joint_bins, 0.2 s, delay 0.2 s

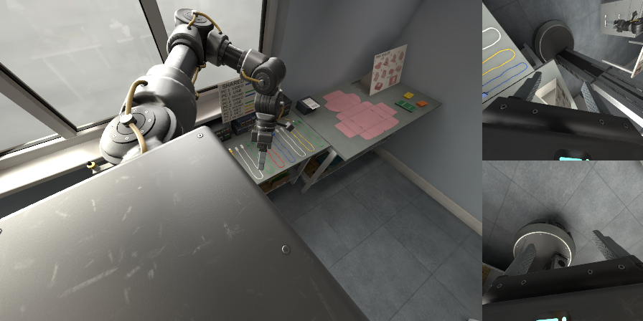R joints 14 48 -117 81 7 -31 149, 61 -402 653, -1 0 -100, -71 -71 1, 110. L joints 96 59 -111 124 -64 21 -67, 343 284 1104, -34 -36 -87, -59 -64 49, 78. Torso joints 925. Base. Head 55 57. Camera 94 57 1607, 32 45 -84, 82 -58 0

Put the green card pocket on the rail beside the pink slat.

128 128 128 128 127 128 128 255 128 127 128 127 128 128 127 182 128 128 128 145 128 128
